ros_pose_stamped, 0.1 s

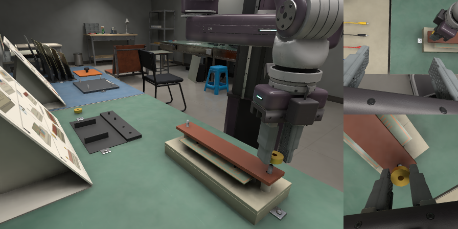R 386 184 116, -1 0 -100, -70 71 1, 29. L 301 379 352, 53 -23 -82, -40 -92 0, 94. Base. Camera 749 232 324, -73 -56 -39, -62 79 2
right_pose: {position: {x: 0.3857, y: 0.1844, z: 0.1160}, orientation: {x: 0.378, y: -0.926, z: -0.003, w: 0.002}}
right_gripper: {position: 0.0286}
left_pose: {position: {x: 0.3014, y: 0.3787, z: 0.3516}, orientation: {x: 0.932, y: -0.196, z: 0.298, w: 0.060}}
left_gripper: {position: 0.0940}
base: {forward: 0.0000, left: 0.0000, turn_left: 0.000}

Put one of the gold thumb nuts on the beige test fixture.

right_pose: {position: {x: 0.3870, y: 0.1832, z: 0.1121}, orientation: {x: 0.378, y: -0.926, z: -0.003, w: 0.002}}
right_gripper: {position: 0.0182}
left_pose: {position: {x: 0.3016, y: 0.3787, z: 0.3516}, orientation: {x: 0.932, y: -0.196, z: 0.298, w: 0.059}}
base: {forward: -0.0001, left: 0.0000, turn_left: 0.000}
